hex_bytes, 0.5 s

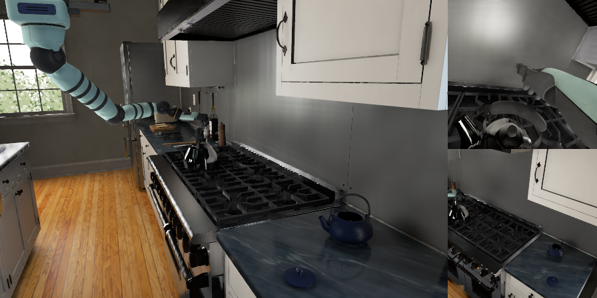R -133 276 1709, 47 85 25, 88 -42 -22, 0, tips 64 96 79, 24 80 105, 5 84 111, -14 78 105, -33 69 91. Base. Camera 516, -1 23 97, 100 2 0

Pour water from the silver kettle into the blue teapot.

8017109FF800800800FFF800800800800800800800800800800800800800800800800800800
